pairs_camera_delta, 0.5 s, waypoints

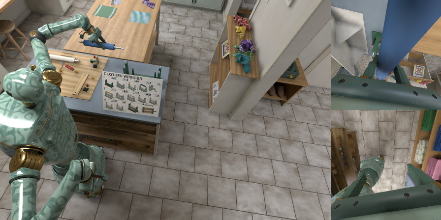R -341 341 875, -8 54 84, 11 84 -53, 110. L -442 -467 1343, 47 53 71, 13 -83 54, 41. Base. Camera 1219, 9 -54 -84

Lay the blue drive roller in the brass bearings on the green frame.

R: position x=+0 y=+0 z=+0 | L: position x=+0 y=+0 z=-2 rotation rx=+0.1 ry=-0.1 rz=+0.1 grip=-10 | base forward=+79 left=-26 turn_left=+0.0
